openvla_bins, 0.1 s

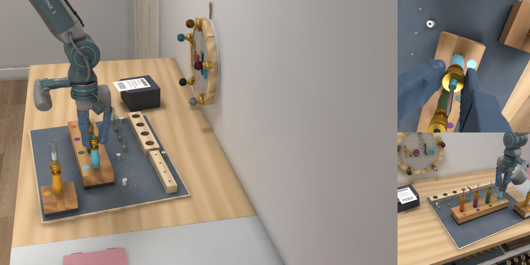R -283 24 1303, -4 86 50, -93 15 -33, 24. Base. Camera 822, 4 -86 -51

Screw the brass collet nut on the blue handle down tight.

129 127 130 126 165 151 0 128 128 128
